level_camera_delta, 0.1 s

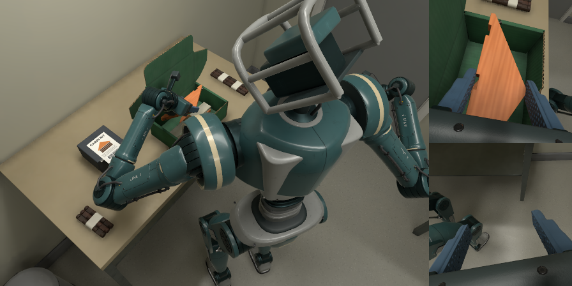R 508 834 748, -56 79 25, 39 -1 92, 80. L -54 838 746, 44 71 54, 78 0 -63, 63. Base. Camera 973, 4 82 57, 100 -5 0

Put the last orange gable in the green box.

R500500500500500500500 L507500508500499500481 B500500500
